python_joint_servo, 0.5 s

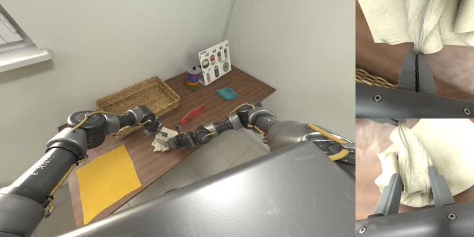R joints 51 32 -108 100 1 -39 96, 476 -77 51, 50 45 -74, 39 -88 -27, 38. L joints 69 -7 -115 56 -49 -19 1, 568 -19 45, 28 -7 -96, -43 89 -19, 2. Torso joints 900. Base. Camera 120 -24 786, 56 -19 -81, -32 -95 0
right.servo_j([0.890, 0.551, -1.887, 1.742, 0.012, -0.689, 1.679])
right.gripper.move(0.038)
left.servo_j([1.203, -0.118, -2.011, 0.986, -0.861, -0.329, 0.017])
left.gripper.move(0.002)
torso.move(0.900)
base.move(0.000, 0.000, 0.000)

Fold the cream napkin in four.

right.servo_j([0.974, 0.576, -1.858, 1.902, -0.201, -0.822, 1.838])
left.servo_j([1.215, -0.125, -1.996, 0.929, -0.857, -0.263, -0.019])
left.gripper.move(0.003)
